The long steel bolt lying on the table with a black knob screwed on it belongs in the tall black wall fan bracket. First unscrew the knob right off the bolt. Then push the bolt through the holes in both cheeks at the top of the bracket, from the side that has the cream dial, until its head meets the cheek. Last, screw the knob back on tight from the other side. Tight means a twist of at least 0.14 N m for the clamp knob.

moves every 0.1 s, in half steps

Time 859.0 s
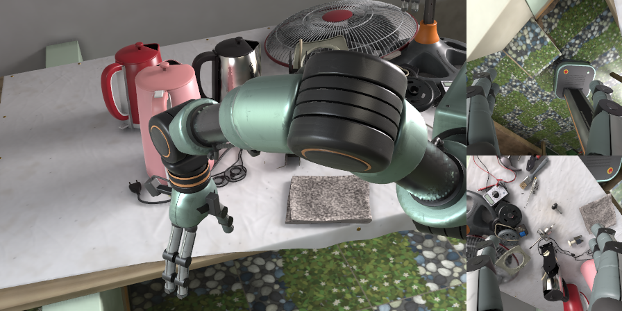C536 R596648599500600500448500415126t500425646i512574647m488574647e663623574 L470674424500600500553500585126t500575645i512426647m488426647e517580371

R502498497 L501498498
R502494497e500496500 L501496498
R501486498e500486500 L501486498e499486502
R501472498e500474500 L502472497e500474500
R504460498e500460500 L502460497e500462500
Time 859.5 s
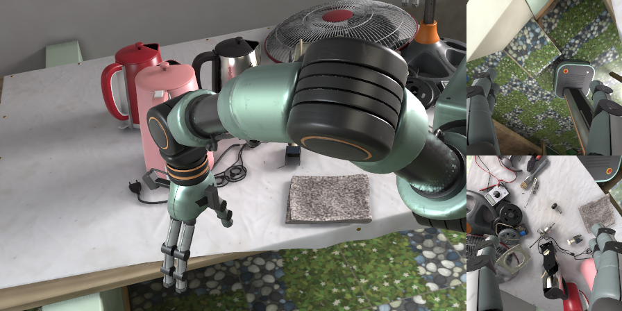C536 R596643599500600500447500415126t500425646i512574647m488574647e663620574 L470670424500600500553500585126t500575645i512426647m488426647e517577371

R502450497e504436490 L502452497e502456501
R501444498e507418485 L501444498e505452503
R501450498e503436492 L501450498e502454504
R501452498e500448496 L501454498e501456503
R501456498e500456500 L501458498e499458502
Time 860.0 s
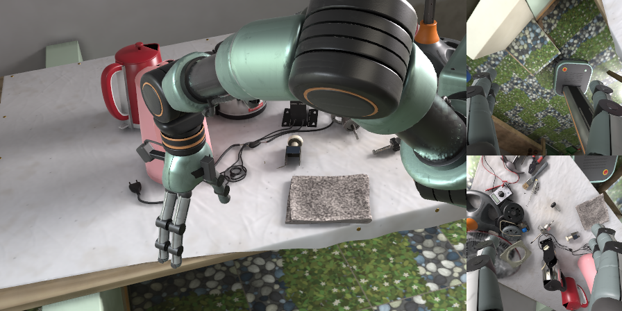C536 R596631599500600500448500415126t500425646i512574647m488574647e664603572 L470658424500600500553500585126t500575645i512426647m488426647e518565371

R501456498e500458500 L501456498e499458502
R502458497e499462502 L501458498e499458502
R502456497e501456498 L501456498e499458502
R501456498e500456500 L501458498e499458502
R501460498e499464502 L502460497e497460501
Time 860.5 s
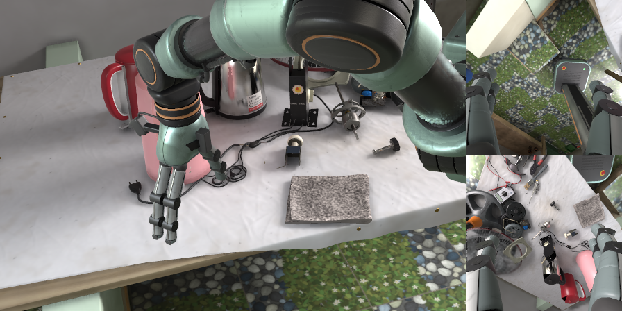C536 R596619599500600500448500415126t500425646i512574647m488574647e664592572 L470646424500600500553500585126t500575645i512426647m488426647e518553371

R503456499e500458500 L501456498e499458502
R504458498e500458500 L501458498e499458502
R502462497e498470503 L502464497e497462501
R502472497e492500516 L502472497e493466500
R501486498e494508513 L501486498e494480501
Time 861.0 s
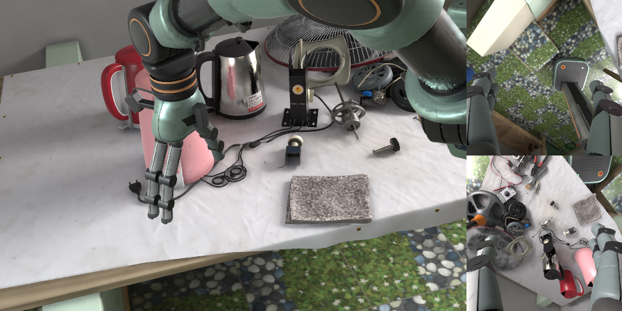C536 R596610599500600500448500415126t500425646i512574647m488574647e664585573 L470636424500600500553500585126t500575645i512426647m488426647e517543371

hold
hold
hold
hold
hold
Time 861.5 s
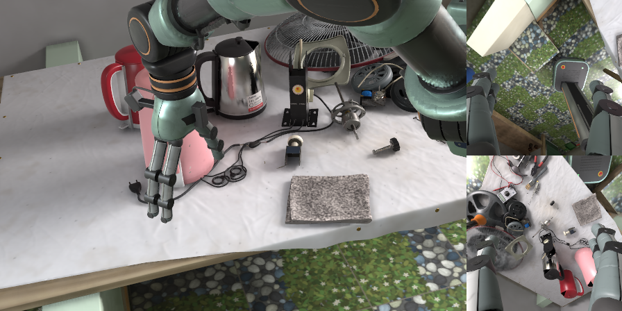C536 R596610599500600500448500415126t500425646i512574647m488574647e663585574 L470636424500600500553500585126t500575645i512426647m488426647e517542371

R501498498
R491506504500496504500
R477516511497492512500
R464528520496488518500
R452538529495486523500
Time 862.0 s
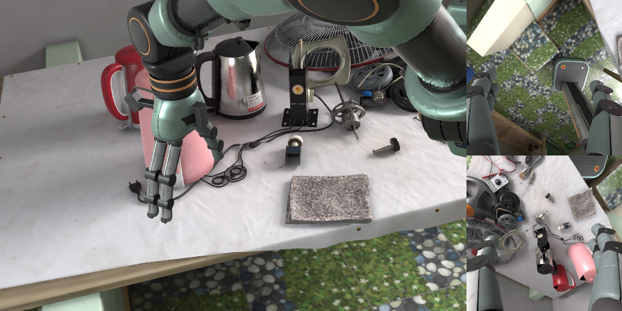C536 R590614602491600497454493412126t500425646i512574647m488574647e662590576 L470636424500600500553500585126t500575645i512426647m488426647e517542371

R437548537495484530500
R426560544497482536500e477560519
R418570548496480540500e474572515
R419578551501482540500e472576511
R417588554504484543500e471586508
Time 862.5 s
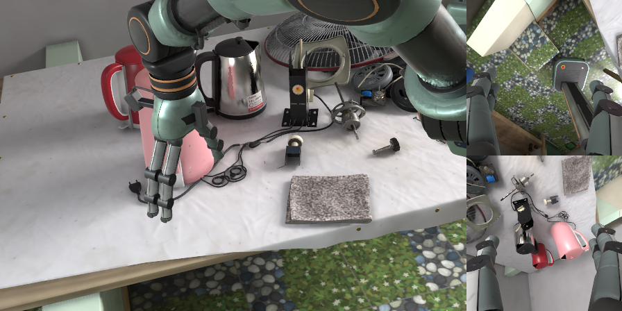C536 R568633615459591490475478406126t500425646i512574647m488574647e655606580 L470636424500600500553500585126t500575645i512426647m488426647e517542371

R421598555507488542500
R429610555511492540500
R438618551516496536500
R447626545518500532500
R459628536519502526500
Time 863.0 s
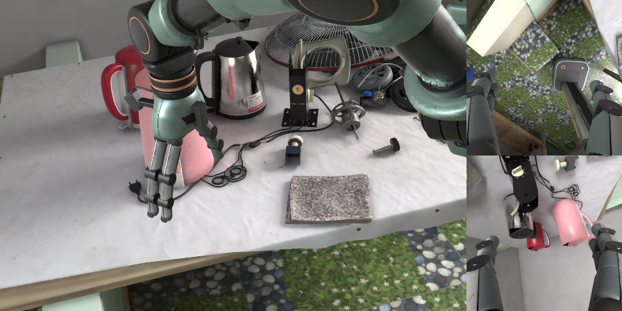C536 R550665629432573495487482403126t500425646i512574647m488574647e647630577 L470636424500600500553500585126t500575645i512426647m488426647e517542371

R469632528520504522500
R481626519519506514500
R490616508518506509500
R494600501516506505500
R499584497514506504500
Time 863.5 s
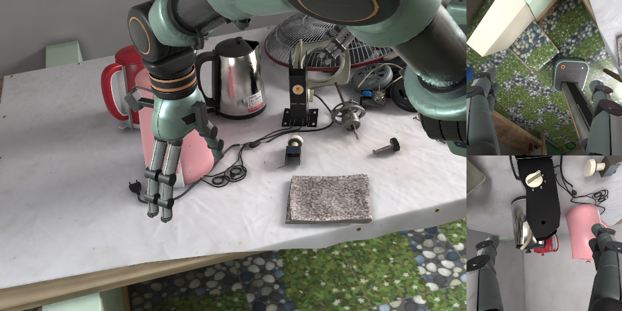C536 R545697633425565509484496401126t500425646i512574647m488574647e641649568 L470636424500600500553500585126t500575645i512426647m488426647e517542371

R503562495511504502500
R504542493507502500500
R502522497
hold
hold
hold
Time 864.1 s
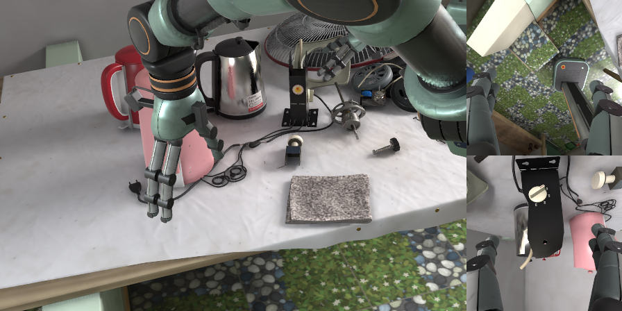C536 R546705632425564513483500401126t500425646i512574647m488574647e640654565 L470636424500600500553500585126t500575645i512426647m488426647e517542371

hold
hold
R502494497
hold
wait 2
R490508501t500506500i500494500m500494500
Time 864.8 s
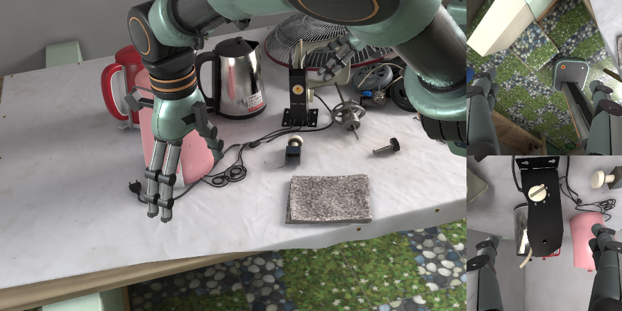C536 R546704632425564513483500401126t500425646i512574647m488574647e640654565 L470636424500600500553500585126t500575645i512426647m488426647e517542371

R475520503500502500500t500512500i500488500m500488500
R460530504
R452538506t500510499i500490499m500490499
R449542506t500507500i500489500m500489500
R452540506t500506500i500496500m500496500
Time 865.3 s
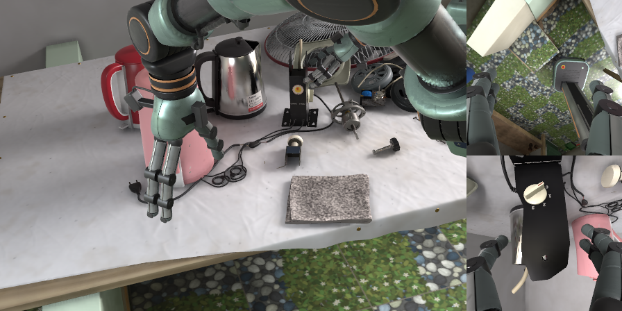C536 R535714634425564513482500402101t500440646i512558647m488558647e624659563 L470636424500600500553500585126t500575645i512426647m488426647e517542371

R461532502t500505500i500495500m500495500
R473520502t500501500i500499500m500499500
R487510502t500503501i500492500m500492500
R498502499500502500500t500499500i500498500m500498500
Rt500503500
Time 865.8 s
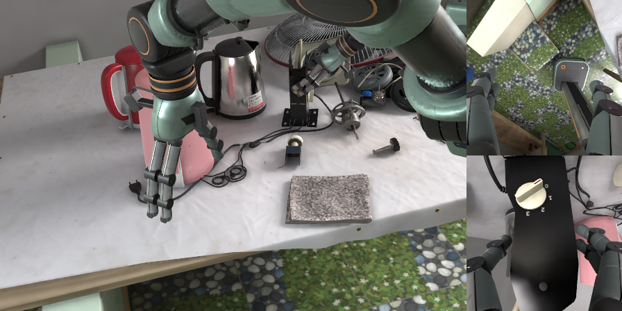C536 R528719635425564513482500402090t500444646i512551647m488551647e614658563 L470636424500600500553500585126t500575645i512426647m488426647e517542370

R503496499t500513500i500491500m500491500
Rt500502500i500501500m500501500
Rt500505500i500496500m500496500
Rt500502499i500495500m500495500
Rt500509499i500489500m500489500
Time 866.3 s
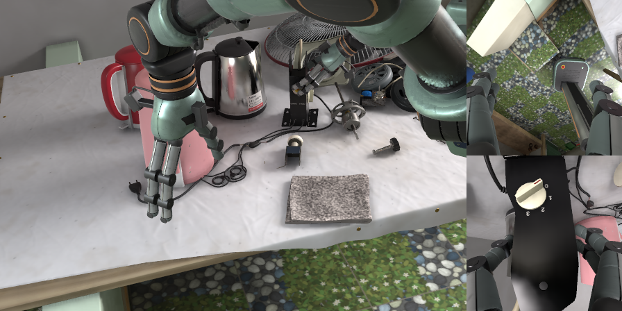C536 R528719635425564514482499402079t500451646i512547647m488547647e614658563 L470636424500600500553500585126t500575645i512426647m488426647e517542371

Rt500509500i500488500m500488500
Rt500509500i500501500m500501500
Rt500501500i500497500m500497500
Rt500514498i500487498m500487498 L503498499
Rt500525495i500475496m500475496
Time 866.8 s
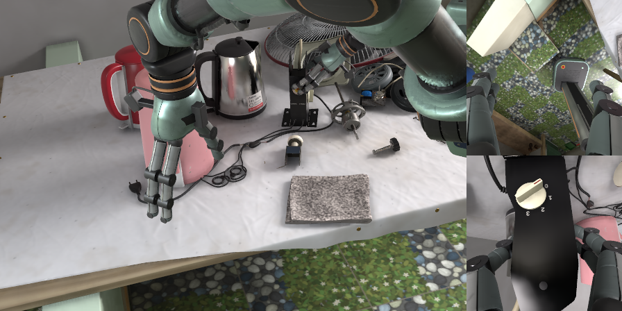C536 R528719635425564514482499402068t500458646i512543647m488543647e614658563 L470636424500600500553500585126t500575645i512426647m488426647e517542371

Rt500529493i500472495m500472495
Rt500532492i500470494m500470494
hold
Ri500471494
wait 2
R503470499
R502440497
R496406491502498501500
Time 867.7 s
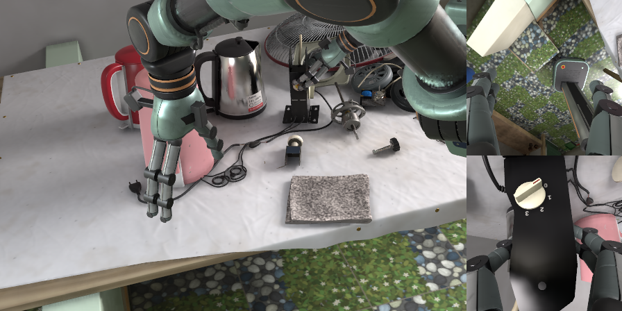C536 R528714635425565514481499402067t500458645i512541647m488542647e617658563 L470636425500600500553500585126t500575645i512426647m488426647e517542370

R493392477502492501500
R481406451502484501500
R469434424500476500500
R458462408499470502500
R456476404501466503500
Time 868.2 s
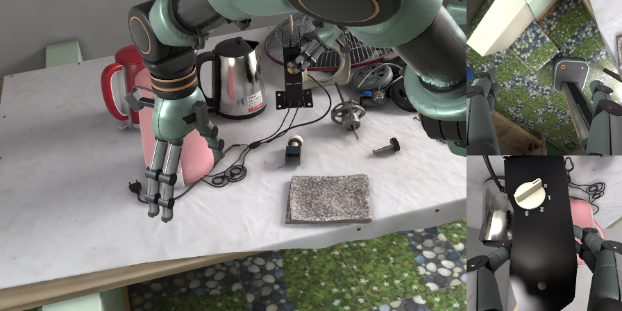C536 R522695620424565502498500400067t500458645i512541647m488542647e623659563 L470636424500600500553500585126t500575645i512426647m488426647e517542370

R455484402499466502500
R455484402500466500500
R457484403502468501500
R457484403500468500500
R455488402499466502500
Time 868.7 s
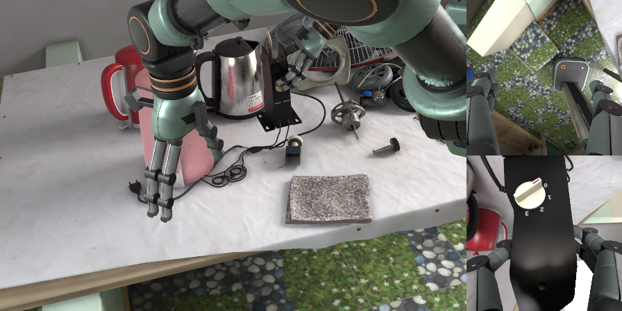C536 R510693594427565479528500404067t500458645i512541647m488542647e614664556 L470636424500600500553500585126t500575645i512426647m488426647e517542370

R455490402499466502500
R457498403500468500500
R456498404500468500500
R455502402499466502500
R455502402499466502500
